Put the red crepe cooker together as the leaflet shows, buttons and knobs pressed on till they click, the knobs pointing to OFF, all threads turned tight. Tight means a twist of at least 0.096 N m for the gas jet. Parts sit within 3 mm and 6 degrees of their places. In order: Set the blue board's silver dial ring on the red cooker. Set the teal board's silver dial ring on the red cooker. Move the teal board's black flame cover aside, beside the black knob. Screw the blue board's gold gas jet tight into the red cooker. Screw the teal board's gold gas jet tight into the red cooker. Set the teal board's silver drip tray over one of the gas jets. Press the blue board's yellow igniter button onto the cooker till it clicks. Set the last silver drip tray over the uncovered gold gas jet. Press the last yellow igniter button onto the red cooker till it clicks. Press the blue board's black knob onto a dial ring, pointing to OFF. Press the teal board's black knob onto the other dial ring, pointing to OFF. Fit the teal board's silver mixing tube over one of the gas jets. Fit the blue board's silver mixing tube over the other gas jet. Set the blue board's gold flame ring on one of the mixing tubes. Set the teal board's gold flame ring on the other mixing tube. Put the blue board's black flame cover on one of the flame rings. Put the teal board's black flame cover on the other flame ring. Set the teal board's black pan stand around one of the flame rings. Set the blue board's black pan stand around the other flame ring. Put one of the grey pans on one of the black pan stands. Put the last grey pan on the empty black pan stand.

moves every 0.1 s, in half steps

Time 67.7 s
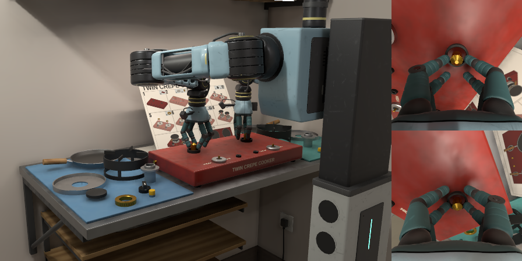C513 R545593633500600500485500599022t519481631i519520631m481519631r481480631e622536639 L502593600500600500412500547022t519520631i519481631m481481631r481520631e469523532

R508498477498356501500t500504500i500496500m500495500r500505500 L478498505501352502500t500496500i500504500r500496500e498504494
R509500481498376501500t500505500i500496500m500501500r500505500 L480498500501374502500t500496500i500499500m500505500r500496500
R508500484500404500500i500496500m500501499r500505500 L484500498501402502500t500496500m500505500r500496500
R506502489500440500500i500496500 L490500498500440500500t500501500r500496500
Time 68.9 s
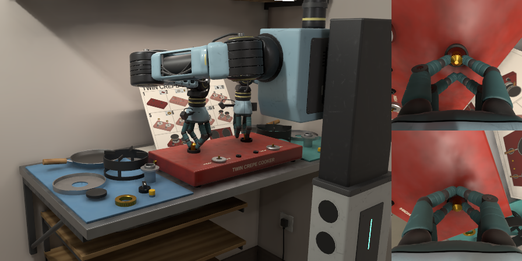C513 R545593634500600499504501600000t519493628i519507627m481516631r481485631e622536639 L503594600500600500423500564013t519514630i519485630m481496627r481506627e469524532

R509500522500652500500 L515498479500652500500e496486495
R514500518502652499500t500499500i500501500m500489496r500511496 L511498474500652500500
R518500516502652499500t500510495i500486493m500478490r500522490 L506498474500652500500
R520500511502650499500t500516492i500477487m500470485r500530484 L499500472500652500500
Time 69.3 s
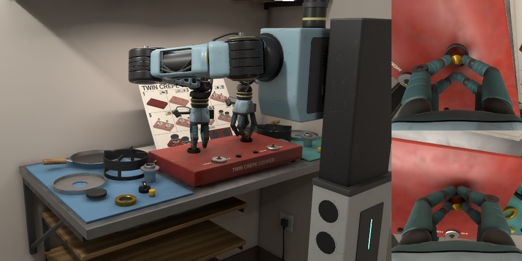C513 R547593637500600500578500562000t519493627i519506627m481515630r481485631e623538638 L505594596500600500498500600013t519514630i519485630m481496627r481506627e468522531

R523500508500650500500m500471485r500530484 L496498474500652500500
R525500503500650500500t500507497i500489494m500476488r500526487 L490500476500652500500
R525500498500650500500t500501500i500498499m500485494r500517493 L484500478500652500500
R525500492499650498500t500494503i500508503m500495499r500507498 L482498482500654500500e492484486
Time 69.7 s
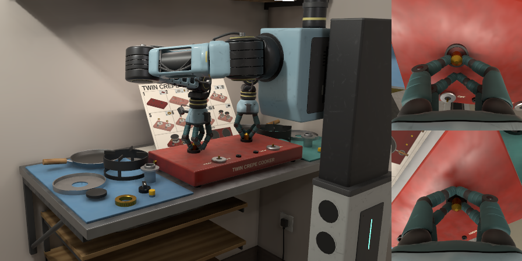C513 R551593638499600500598501482000t519493628i519505627m481515630r481484631e627541637 L503594592500600500575500566013t519514630i519485630m481496627r481506627e467521528

R523500488499650498500t500493502i500509503m500497499r500505498 L477498486500654500500
R521500483499650498500 L475498493500652500500
R518500480499650498500t500505498i500493497m500485494r500518493 L475498497500652500500
R512500478499650498500t500514493i500480490m500475487r500528486 L475500502500652500500
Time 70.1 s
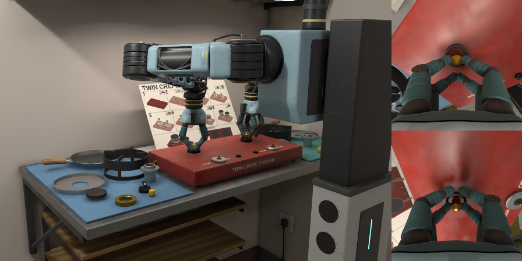C513 R554593636500600500551500414002t519490628i519509628m481514631r481483631e630544636 L500594591500600500599500486013t519514630i519485630m481496627r481506627e466519525

R510500476499650498500t500516492i500477487m500472484r500531483 L477500507500652500500
R505500474500650500500t500511495i500484491m500473485 L479500513500652500500e504494509
R498500475500652500500t500504499i500494497m500481491r500522490e489530479 L483498516500652500500e505490513
R494500476500652500500t500497502i500503502m500491497r500512496 L489500520500652500500
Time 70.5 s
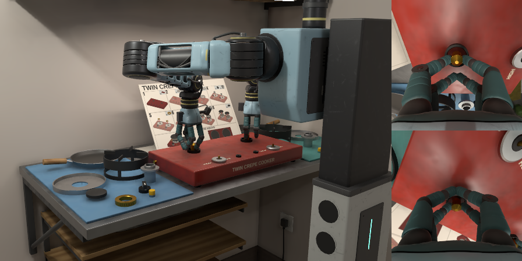C513 R554594632500600500469500405000t519493628i519505626m481514630r481484631e631548633 L496594593500600499554499416013t519515630i519485630m481496627r481506627e466518526

R491500478500646500500t500493503i500510504m500497499r500505499 L493500520502648499500
R490500482500624500500i500509503 L497500519502628499500
R492500486499596498500t500499500i500501500m500490496r500511496 L500498515502600499500
R494500492500560500500t500510495i500486493m500479490r500522490 L502498510501562502500
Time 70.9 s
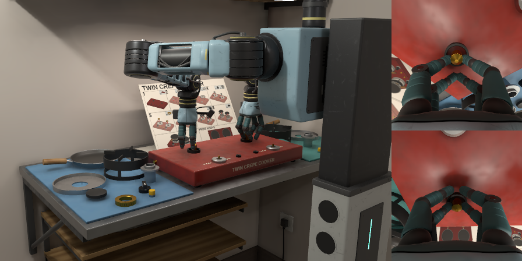C513 R553594629500600500416500445007t519489629i519511629m481516631r481484631e628553630 L495594596500600500488500401013t520514630i519485630m481496627r481506627e467517528

Rt500516491i500476487m500471484r500531483
Rt500513493i500480489r500530484
Rt500507497i500489494m500476488r500525487
Rt500500501i500499499m500485494r500516493
Rt500494503i500508503m500495499r500506498
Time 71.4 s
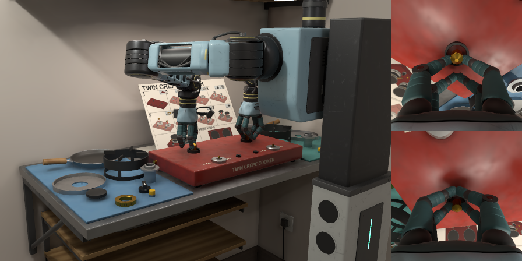C513 R552594629500600500412500452000t519493627i519505626m481515630r481485631e627554629 L495594597499600500480500402013t519514630i519486630m481496627r481506627e467517529

Rt500493503i500510504m500496500r500505499
Rt500496501i500506502m500494498r500507497
Rt500506497i500491496m500482492r500519492
Rt500515492i500478488m500472485r500529484
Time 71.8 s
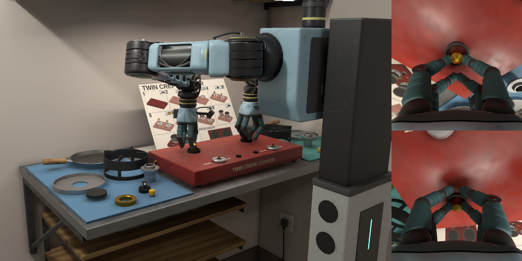C513 R552594629500600500412500452006t519489629i519511628m481515631r481484631e627554629 L495594597499600500480500402013t519514630i519486630m481496627r481506627e467517529

Rt500515493i500478488m500471485r500530484
Rt500507496i500488493m500476488r500525487
R502496499t500496501i500503500m500490495r500511495
R504496500500482500500t500485504i500516505m500503500r500497500 Li501528485
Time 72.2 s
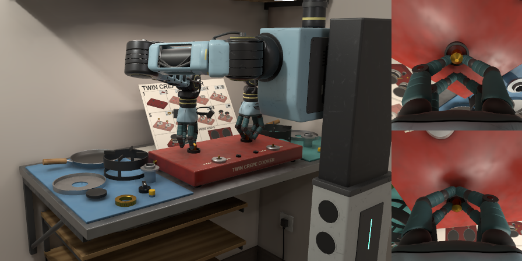C513 R552594629500600500412500452000t519491627i519506626m481515630r481485631e627554629 L495594597499600500480500402013t519514630i519486630m481496627r481506627e467517529

R508496503500458500500t500483504i500520505m500507500r500493500 Li501528485
R511498506500422500500t500487503i500516505m500507501r500493500 Li501528485
R514498512500388500500t500499501i500504502m500500501r500501500 Li501528485
R515500515500366500500t500509500i500496500m500497500r500504500 Li502528484r500481489
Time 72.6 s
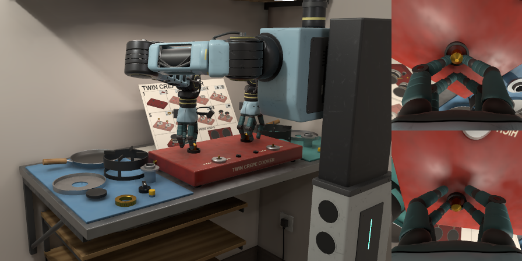C513 R554593631500600500443500418027t519479631i519521631m481520631r481480631e629552631 L495594597499600500480500402013t519514630i519486630m481496627r481506627e467517529

R513498521500354500500i500491500m500495500 Li502528484
R508500520500366500500t500504500i500496500m500495500r500504500 Li502528484
R504498516500388500500t500503500i500497500m500495500r500499500 Li502528484
R502500510500426500500t500500501m500497500r500501500 Li502528485
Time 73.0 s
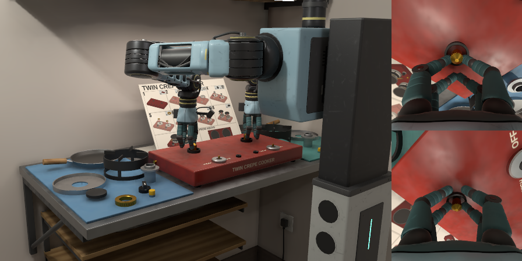C513 R554593634500600500511500401013t519486631i519515631m481516632r481482631e631547634 L495594597499600500480500402012t519514630i519486630m481496627r481506627e467517529

Rt500507497i500490496m500489496r500511496 Li502528485
R504500498500502500500t500515493i500477489m500477488r500525489 Li502528484
R503500492500536500500t500521488i500469482m500468480r500534481 Li502528484
R503500486500576500500t500514492i500478487m500470482r500531482 Li502528484
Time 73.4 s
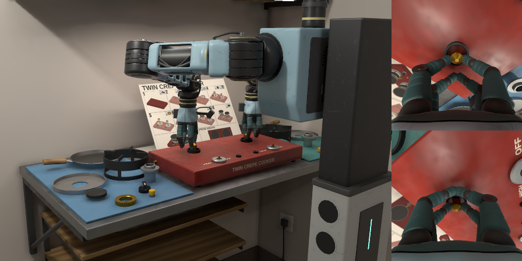C513 R555594634500600500510500400000t519494627i519504627m481514630r481485631e631546634 L495594597499600500480500402012t519514630i519486630m481496627r481506627e467517529

R500500480500612500500t500508496i500486492m500475487r500526487 Li502528484
R497498477500636500500t500502499i500496497m500484493r500517493 Li502528484
R493498477500646500500t500495502i500505502m500494498r500507498 Li502528484
R490500480500634500500t500493502i500509503m500497499r500503499 Li502528484
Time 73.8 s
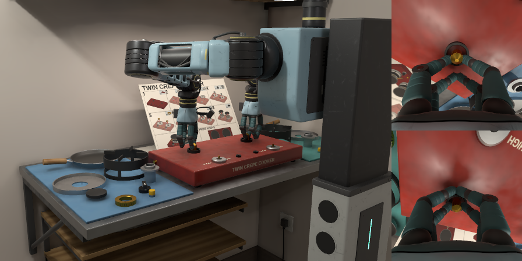C513 R554594631500600500440500420000t519491629i519507627m481515631r481484631e630550632 L495594597499600500480500402013t519514630i519486630m481496627r481506627e467517529

R488500486500612500500t500494502 Li503528484
R492500490500576500500t500502499i500497498m500488495r500512495 Li503528484
R498500494500542500500t500513494i500481490m500475488r500525488 Li503528484
Rt500521488i500471481m500465478r500535478 Li503528484
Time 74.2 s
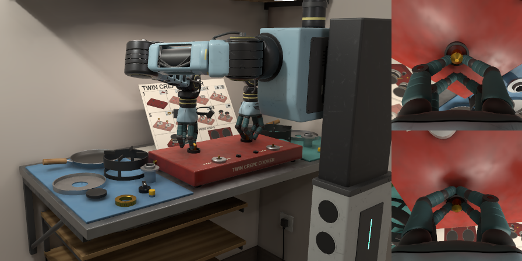C513 R552594629501600500413500451000t519493627i519504626m481515631r481485630e627554630 L495594597499600500480500402012t519514630i519486630m481496627r481506627e467517529

Rt500516491i500477485m500466479r500534479 Li503528484
R502498499t500508496i500488493m500474487r500526487 Li503528484
Rt500501500i500497499m500483493r500516493 Li503528484
Rt500495503i500506503m500493498r500507498 Li503528484
Rt500493503i500510504m500497499r500503499 Li503528484
Li503528484
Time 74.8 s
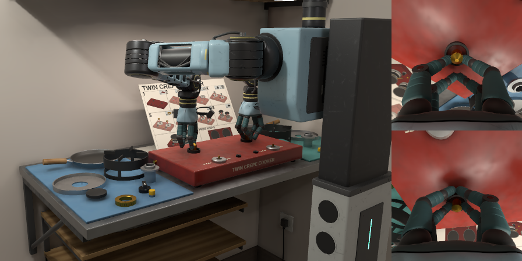C513 R552594629501600500412500452003t519489629i519508628m481516631r481484631e627554630 L495594597499600500480500402012t519514630i519486630m481496627r481506627e467517529

Rt500502498i500497498m500487495r500513495 Li503528484
Rt500514493i500480489m500474487r500526487 Li503528484
Rt500521488i500471481m500465478r500535478 Li503528484
Rt500515491i500478485m500466479r500534479 Li503528484
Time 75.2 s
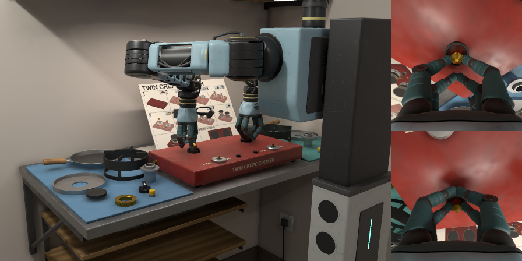C513 R552594629501600500412500452000t519493627i519504625m481515631r481485630e627554630 L495594597499600500480500402012t519514630i519486630m481496627r481506627e467517529

Rt500508497i500488494m500474487r500526487 Li504528484
Rt500501500i500497499m500483493r500517493 Li504528484
Rt500495503i500507503m500493498r500507498 Li504528484
Rt500492503i500510504m500497499r500503499 Li504528484
Rt500494502 Li504528484
Rt500502499i500498499m500489495r500511496 Li504528484
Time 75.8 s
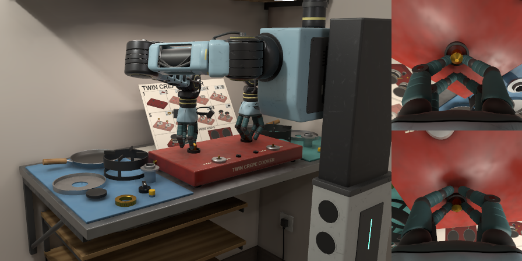C513 R552594629501600500412500452009t519487630i519512629m481516631r481484631e627554630 L495594597499600500480500402012t519514630i519486630m481496627r481506627e467517529

Rt500514494i500482491m500475488r500525488 Li504528484
Rt500521488i500470481m500465478r500535478 Li504528484
Rt500516491i500476484 Li504528484
Rt500511494i500483489m500470482r500530482 Li504528484
Rt500504498i500492495m500478489r500522489 Li504528484
Rt500498501i500501500m500487495r500513495 Li504528484
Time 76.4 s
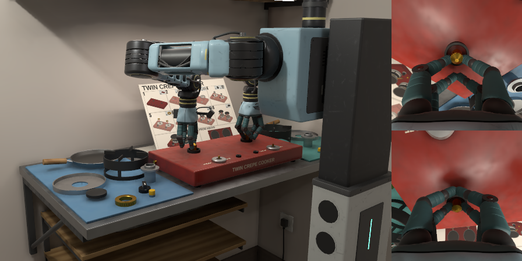C513 R552594629501600500412500452000t519493627i519504626m481515630r481485630e627554630 L495594597499600500480500402013t519514630i519486630m481496627r481506627e467517529

Rt500491503i500511504m500497499r500503499 Li504528484
Rt500492503 Li505528484
Rt500499500i500501500m500489496r500511496 Li505528484
Rt500513494i500483491m500475488r500525488 Li505528484
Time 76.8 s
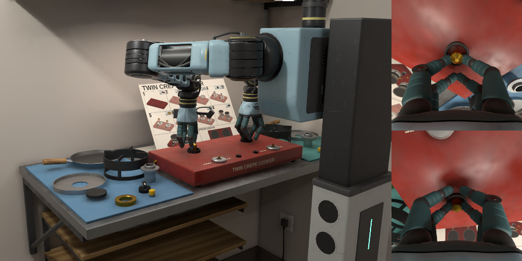C513 R552594629501600500412500452007t519488629i519511628m481515631r481484631e627554630 L495594597499600500480500402013t519514630i519486630m481496627r481506627e467517529

Rt500522488i500470481m500465478r500535478 Li505528484
Rt500517491i500475485r500534479 Li505528484
Rt500511495i500484491m500470483r500530483 Li505528484
Rt500504498i500493496m500478489r500522489 Li505528484
Rt500498501i500502501m500487495r500513495 Li505528484
Rt500492503i500511504m500497499r500503499 Li505528484
Ri500511504 Li505528484
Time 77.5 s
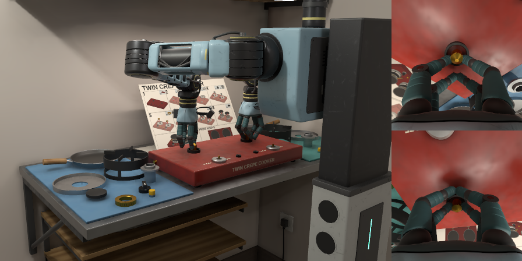C513 R552594629501600500412500452000t519490628i519506626m481515631r481484631e627554630 L495594597499600500480500402013t519514630i519486630m481496627r481506627e467517529

Rt500500501i500501501m500489496r500511496 Li505528484
Rt500513494i500483491m500475488r500525488 Li505528484
Rt500521488i500471481m500465478r500535478 Li505528484
Rt500517490i500475484r500534479 Li505528484
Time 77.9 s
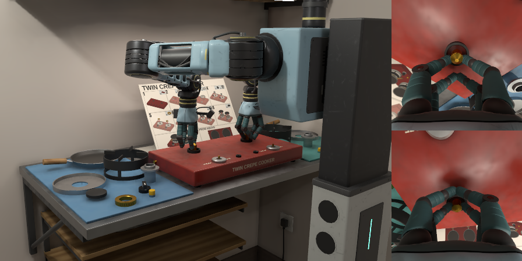C513 R552594629501600500412500452000t519494626i519504625m481515630r481485630e627554630 L495594597499600500480500402013t519514630i519486630m481496627r481506627e467517529

Rt500511494i500482489m500468481r500532481 Li506528484
Rt500505498i500491495m500476488r500524488 Li506528484
Rt500499501i500500501m500485494r500515494 Lt498482491i506528484
Rt500492503i500509504m500495498r500505498 Lt498482492i506528484
Rt500492503i500511504m500497499r500503499 Li506528484
Rt500496502i500506502m500493498r500506498 Li506528484
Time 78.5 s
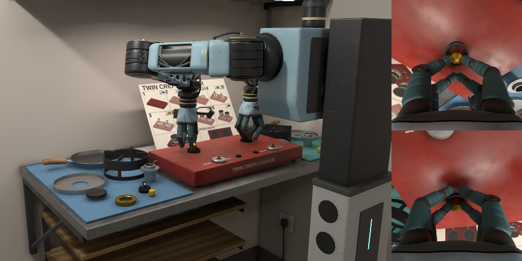C513 R552594629501600500412500452009t519486629i519512628m481516631r481484631e627554630 L495594597499600500480500402012t518514630i519486630m481496627r481506627e467517529

Rt500509496i500488494m500479491r500521491 Li506528484
Rt500519490i500473484m500467481r500533481 Li506528484
Rt500519490i500473483m500465479r500535479 L507498497i506528484
Rt500513493i500481488m500467480r500534480 Li506528484
Rt500506497i500490494m500475487r500526487 Li506528484
Rt500501500i500499499m500483493r500517493 Li505528484
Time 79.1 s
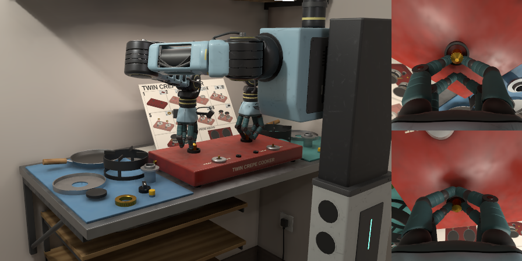C513 R552594629501600500412500452000t519493627i519504625m481514631r481485630e627554630 L494594597499600500480500402012t517514630i519486630m481496627r481506627e467517529

Rt500494502i500508503m500493497r500507497 Li505528484
Rt500491504i500512505m500497499r500503499 Li505528484
Rt500494502i500509503m500495498r500505498 Li505528484
Rt500507497i500491495m500481491r500520491 Li505528484
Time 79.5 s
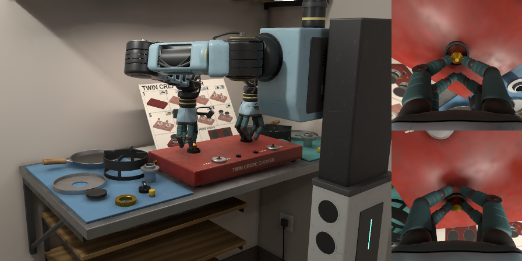C513 R552594629501600500412500452011t519486630i519513629m481516631r481484631e627554630 L494594597499600500480500402011t517514630i519486630m481496627r481506627e467517529

Rt500519490i500474485m500468482r500532482 Li505528484
Rt500520489i500471482m500465478r500535478 Lt501483492i505528484
Rt500513493i500481488m500467480r500533480 Li505528484
Rt500506497i500490495m500475487r500525487 Li505528484
Rt500500501i500499500m500484493r500517493 Li505528484
Rt500494503i500508504m500493498r500507498 Li504528484
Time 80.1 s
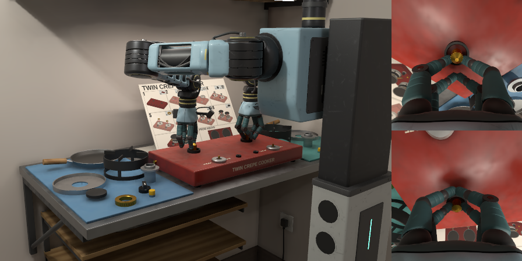C513 R552594629501600500412500452000t519492627i519505625m481515630r481485630e627554630 L494594597499600500480500402011t518514630i519486630m481496627r481506627e467517529

Rt500491503i500512504m500497499r500503499 Li504528484
Rt500494502i500509503m500495498r500505498 Li504528484
Rt500507496i500491495m500481491r500520491 Li504528484
Rt500519490i500474485m500468482r500532482 Li504528484
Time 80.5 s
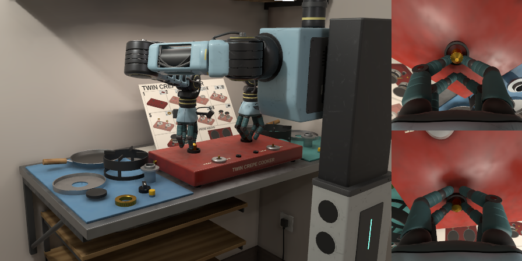C513 R552594629501600500412500452002t519490627i519508626m481515630r481485630e627554630 L494594597499600500480500402011t518514630i519486630m481496627r481506627e467517529

Rt500520490i500472483m500465479r500535479 Li504528484
Rt500512494i500482489m500467481r500533481 Li504528484
Rt500506498i500491495m500476488r500525488 Li504528484
Rt500499501i500499500m500485493r500516493 Li504528484
Rt500493503i500509504m500494498r500506498 Li504528484
Rt500492503i500512504m500497499r500503499 Li504528484
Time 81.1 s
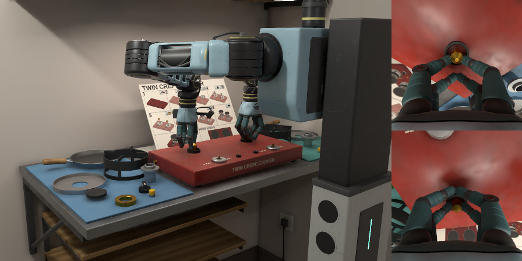C513 R552594629501600500412500452002t519489628i519507626m481515630r481484631e627554630 L494594597499600500480500402011t518514630i519486630m481496627r481506627e467517529

Rt500495502i500507503m500494498r500506498 Li504528484
Rt500508497i500489495m500479491r500521491 Li504528484
Rt500519490i500473484m500467481r500533481 Li504528484
Rt500520490i500472483m500465479r500535479 Li504528484
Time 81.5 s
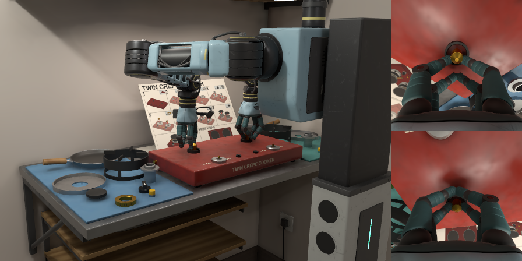C513 R552594629501600500412500452000t519493626i519504625m481514630r481485630e627554630 L494594597499600500480500402011t518514630i519486630m481496627r481506627e467517529

Rt500512493i500483489m500468481r500532481 Li504528484
Rt500505497i500492495m500477488r500524488 Li504528484
Rt500499501i500501501m500486494r500515494 Li504528484
Rt500493503i500510504m500495498r500505498 Li504528484
Rt500492504i500512505m500497499r500503499 Li503528484
R504498500t500492502i500512504m500499499r500501499 Li503528484
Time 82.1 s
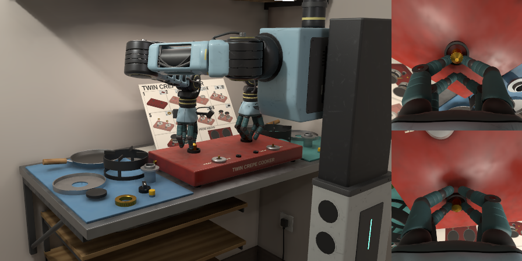C513 R552594629501600500412500452010t519486630i519512628m481516631r481484631e627554630 L494594597499600500480500402011t518514630i519486630m481496627r481506627e467517529

R504496500501496502500t500491502i500511503m500503500r500498500 Li503528484
R507496501501478502500t500491501i500510502m500505500r500495500 Li503528484
R508498503500452500500t500494501m500505501 Li503528484
R512498508500414500500i500504501 L509498496i503528484
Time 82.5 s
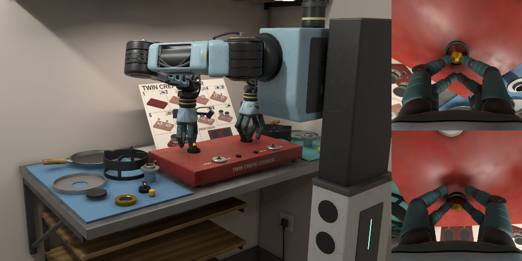C513 R553593630500600500421500439029t519477631i519522631m481520631r481479631e628553630 L494594597499600500480500402011t518514630i519486630m481496627r481506627e467517529

R515500511500384500500m500502500 Li503528484
R516498517500366500500i500500501 Li503528484
R512498519500358500500t500501500i500499500 Li503528484
R507498521500356500500 Li503528484
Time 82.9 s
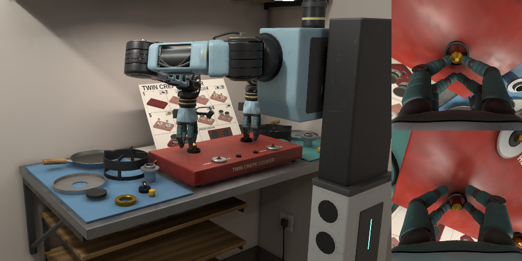C513 R554593633500600500483500401029t519477631i519523631m481522631r481479631e630548633 L494594597499600500480500402011t518514630i519486630m481496627r481506627e467517529

R502498521500354500500 Li503528484
R498498520500354500500i500499500 Li503528484
R495498519500354500500 Li503528484
R489498515501354502500 Li503528484
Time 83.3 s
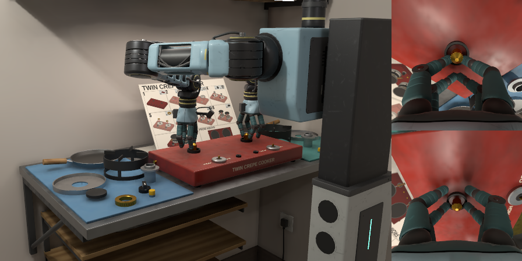C513 R553593636501600500561499421028t519478631i519522631m481522631r481478631e630544635 L494594597499600500480500402011t518514630i519486630m481496627r481506627e467517529

R486500512501354502500 Li503528484
R482498510501352502500 Li503528484
R481498506500354500500 Li503528484
R480498500500354500500 Li503528484
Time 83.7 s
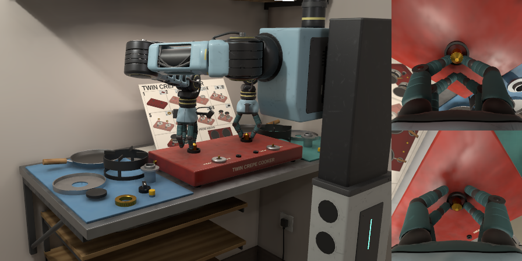C513 R550593638501600500600499492028t519478631i519522631m481522631r481478631e628541637 L494594597499600500480500402011t518514630i519486630m481496627r481506627e467517529

R481498495500354500500 Li503528484
R481498491501354502500 Li502528484
R484498487501354502500 Li502528484
R486498482501354502500 Li502528484
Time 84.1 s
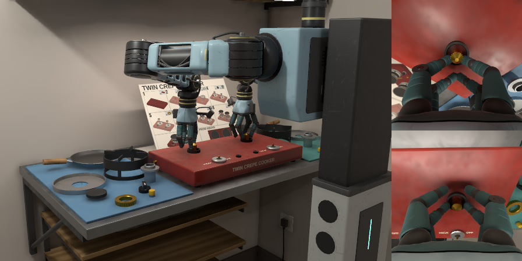C513 R547593637500600500573500568028t519478631i519522631m481522631r481478631e624538638 L494594597499600500480500402011t518514630i519486630m481496627r481506627e467517529

R490498480500354500500 Li502528484
R494498476500354500500 Li502528484
R498498475500352500500 Li502528484
R503498475498352501500 Lt500483493i502528484
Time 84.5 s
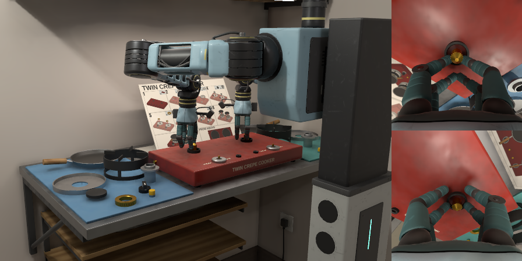C513 R545593633500600500499500600028t519478631i519522631m481522631r481478631e622536639 L494594597499600500480500402011t518514630i519486630m481496627r481506627e467517529

R508498477498354501500t500505500i500495500m500495500r500505500 Li502528484
R514500477500354500500m500490500r500509500 Li502528484
R516498480500358500500t500505500i500495500m500496500r500504500 Li502528484
R517498484500378500500t500505500i500495500m500495500r500504500 Li502528484
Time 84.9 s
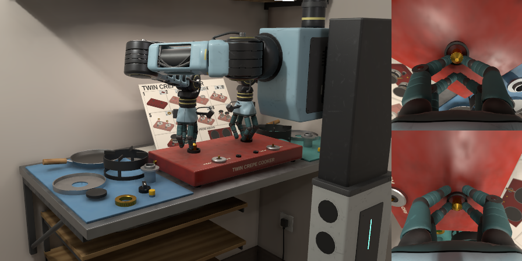C513 R547593630500600500426500567018t519483631i519517631m481517631r481483631e623534640 L494594597499600500480500402011t518514630i519486630m481496627r481506627e467517529

R514498488500404500500t500505500i500495500m500501500r500499500 Li502528484
R511500491500440500500t500503499i500496498m500494498r500505498 Li502528484
R507502495500472500500t500508496i500487494m500484493r500515494 Li502528484
R502502499500512500500t500514493i500478488m500473487r500526488 Li502528484
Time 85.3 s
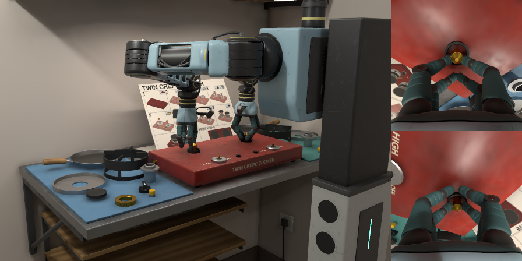C513 R548594629500600500408500539002t519490629i519508628m481516631r481485630e624532640 L494594597499600500480500402011t518514630i519486630m481496627r481506627e467517529

R497500503500546500500t500517491i500474485m500468482r500531483 Li502528484
R492498508500584500500t500512493i500481488m500468482 Li502528484
R490498513500614500500t500506497i500490494m500475488r500523489 Li501528484
R490498517500634500500t500499500i500499499m500485494r500514494 Li501528484
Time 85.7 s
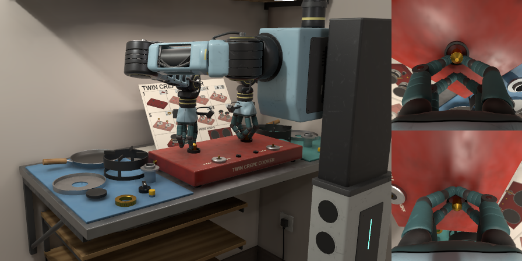C513 R547594631501600500436500577000t519493627i519504626m481515631r481486630e623534640 L494594597499600500480500402011t518514630i519486630m481496627r481506627e467517529

R492500516501644502500t500492503i500509503m500495499r500504499 Li501528484
R492498518501646502500i500510503m500496499r500503499 Lt501483492i501528484
R497498519501648502500
R504500520500648500500t500505497i500493497m500484493r500516493
